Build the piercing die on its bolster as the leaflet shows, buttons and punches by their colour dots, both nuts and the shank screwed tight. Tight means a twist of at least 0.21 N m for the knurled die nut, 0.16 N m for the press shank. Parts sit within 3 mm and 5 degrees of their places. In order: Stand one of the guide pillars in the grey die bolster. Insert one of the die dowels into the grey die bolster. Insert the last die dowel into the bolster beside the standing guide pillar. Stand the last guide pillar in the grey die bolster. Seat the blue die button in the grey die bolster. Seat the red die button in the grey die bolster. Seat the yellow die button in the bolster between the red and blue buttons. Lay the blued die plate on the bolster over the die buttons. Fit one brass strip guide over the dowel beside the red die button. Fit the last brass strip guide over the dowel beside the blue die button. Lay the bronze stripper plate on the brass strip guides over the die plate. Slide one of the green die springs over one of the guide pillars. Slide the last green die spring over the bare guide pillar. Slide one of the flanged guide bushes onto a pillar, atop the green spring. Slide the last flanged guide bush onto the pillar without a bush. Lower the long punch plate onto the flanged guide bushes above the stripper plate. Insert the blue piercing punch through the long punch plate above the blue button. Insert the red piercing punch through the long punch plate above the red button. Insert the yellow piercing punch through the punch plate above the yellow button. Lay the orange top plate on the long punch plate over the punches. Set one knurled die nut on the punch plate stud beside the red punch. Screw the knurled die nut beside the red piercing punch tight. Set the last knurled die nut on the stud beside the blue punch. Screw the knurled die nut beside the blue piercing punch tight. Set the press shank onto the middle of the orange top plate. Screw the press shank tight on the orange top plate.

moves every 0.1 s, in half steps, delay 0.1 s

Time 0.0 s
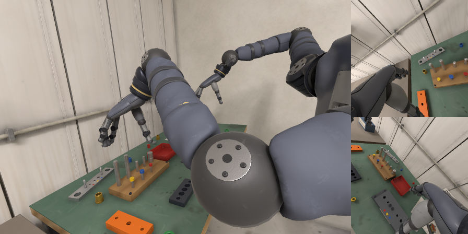C512 R535528449500600500401500513096t515488623i521606624m504606625r487607622l472604602e637465447 L460538361500600500599500487096t515512623i521394624m504394625r487393622l472396602e510526289

hold
R500496500 L500496500
R500484500e500484500 L500484500e500484500
R500470500e500468500 L500470500e500470500
R500458500e500460500 L500456498e500458500
R502448498e502460498 L500448498e500454502
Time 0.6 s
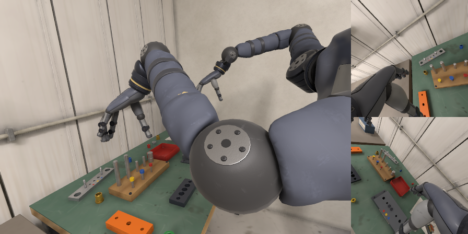C512 R534524449500600500401500513096t515488623i521606624m504606625r487607622l472604602e637462447 L460533361500600500599500486096t515512623i521394624m504394625r487393622l472396602e510522290

R500450498e502460498 L500452500e500456502
R500458500e500462500 L502460500e500460500
R500462500e500462500 L500462500e500462498
R500462500e500460500 L500462500e500462500
R500462498e500460500 L500462498e500462500
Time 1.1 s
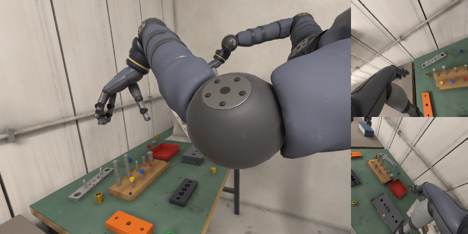C512 R535512449500600500401500513096t515488623i521606624m504606625r487607622l472604602e638451447 L460522361500600500599500486096t515512623i521394624m504394625r487393622l472396602e510511290

R500462498e500460500 L500460498e500460500
R500462500e500460500 L500462500e500460500
R500462500e500460500 L500462500e500462500
R500464500e500462502 L500464500e500464498
R500474500e498462502 L500474500e501468496
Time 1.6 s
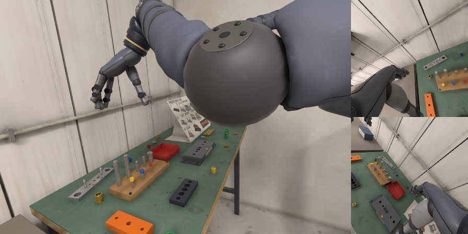C512 R534502449500600500401500513096t515488623i521606624m504606625r487607622l472604602e637440447 L460511361500600500599500487096t515512623i521394624m504394625r487393622l472396602e510500290

R500488500e498478502 L500488500
hold
hold
hold
hold
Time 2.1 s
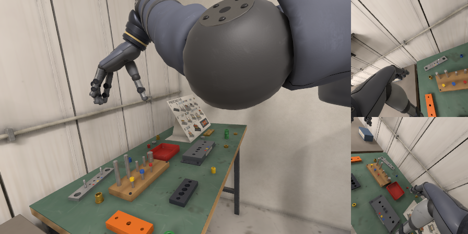C512 R534499449500600500401500513096t515488623i521606624m504606625r487607622l472604602e637435447 L460508361500600500599500486096t515512623i521394624m504394625r487393622l472396602e510496289

hold
B500500495
L500500498 B500500487
B500500476
R504500501 L502500502 B500500465
L503498505 B500500456
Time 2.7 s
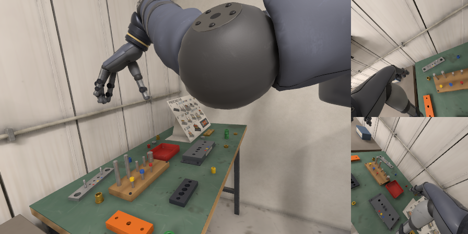C512 R537498450500600500401500516096t515488623i521606624m504606625r487607622l472604602e642435446 L461508364500600500599500484096t515512623i521394624m504394625r487393622l472396602e509496293

R504500503 B500500448
B500500440
R502498500 B500500434
L502500500 B500500429
B500500425
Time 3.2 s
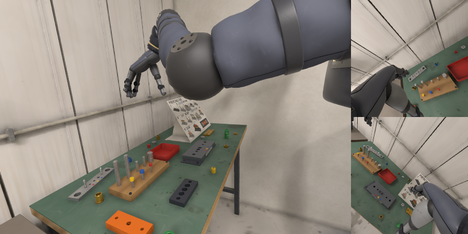C512 R567498464500600500407500537096t515488623i521606624m504606625r487607622l472604602e666436438 L474508397500600500593500463096t515512623i521394624m504394625r487393622l472396602e505496315

L502498500 B500500421
B500500420
B500500420
B500500422
B500500425
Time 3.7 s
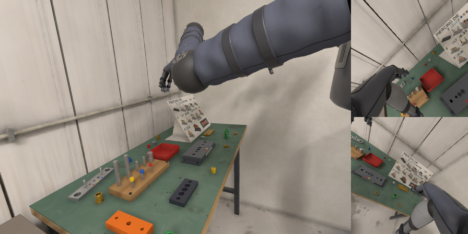C512 R610498472500600500422500562096t515488623i521606624m504606625r487607622l472604602e697436417 L501508435500600500578500437096t515512623i521394624m504394625r487393622l472396602e507496348

B500500429
B500500434
B500500440
B500500448
B500500457
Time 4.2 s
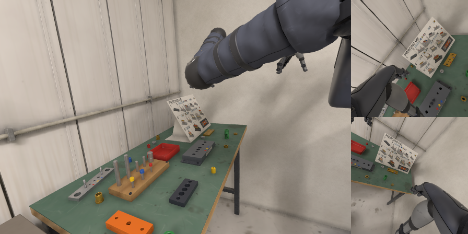C512 R648498467500600500441500581096t515488623i521606624m504606625r487607622l472604602e718436392 L533508460500600500559500419096t515512623i521394624m504394625r487393622l472396602e516496375

R496500499 L496500499 B500500466
B500500476
B500500487
R496498501 L495500497 B502500496
B509500500
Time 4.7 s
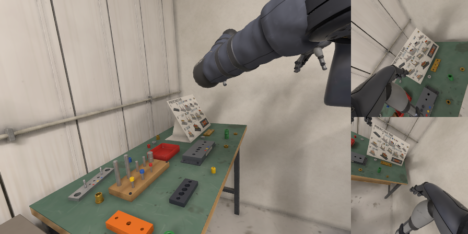C512 R664498462500600500451500587096t515488623i521606624m504606625r487607622l472604602e725436380 L549508468500600500549500413096t515512623i521394624m504394625r487393622l472396602e523496385

B520500501
B532500501
B543500501
B552500500
B558500500
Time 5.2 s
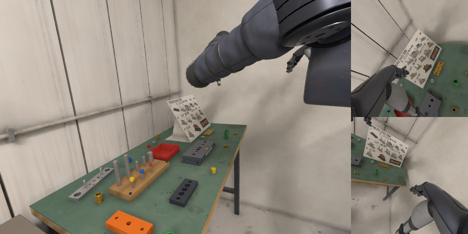C512 R658498473500600500451500587096t515488623i521606624m504606625r487607622l472604602e719435391 L543507478500600500549500413096t515512623i521394624m504394625r487393622l472396602e516496397

B562500501
L500500500 B564500501
B564500500
B561500500
B556500501
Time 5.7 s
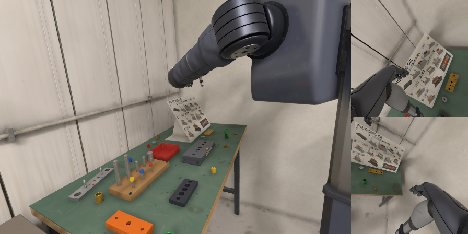C512 R642498500500600500450500587096t515488623i521606624m504606625r487607622l472604602e702435421 L527508505500600500549500413096t515512623i521394624m504394625r487393622l472396602e499496426

R501500496 B549500501
B539500500
B528500500
B516500500
B506500503
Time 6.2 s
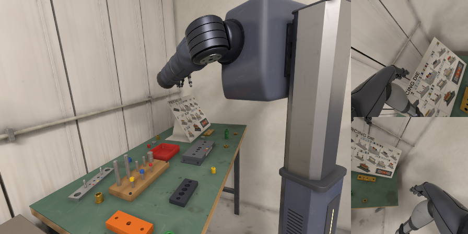C512 R628499525500600499450501587096t515488623i521606624m504606625r487607622l472604602e690435442 L513509530500600500550500413096t515512623i521394624m504394625r487393622l472396602e487496447

B500500516
B499500533
R496498499 L495500497 B499500545
B500500545
R493500503 B500500533
